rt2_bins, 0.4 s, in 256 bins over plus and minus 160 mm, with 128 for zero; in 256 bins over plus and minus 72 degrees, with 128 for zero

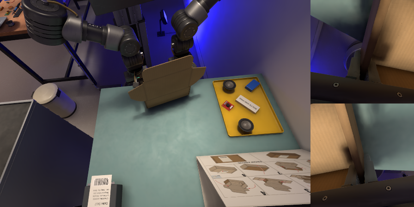R 467 -75 886, 0 0 -100, 1 -100 0, 9. L 464 145 885, 0 1 -100, 1 -100 -1, 9. Base. Camera 944 -91 1522, -49 8 -87, 31 95 -9

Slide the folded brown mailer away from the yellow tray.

0 128 128 128 128 128 128 255 128 128 128 128 128 128 239 130 128 127
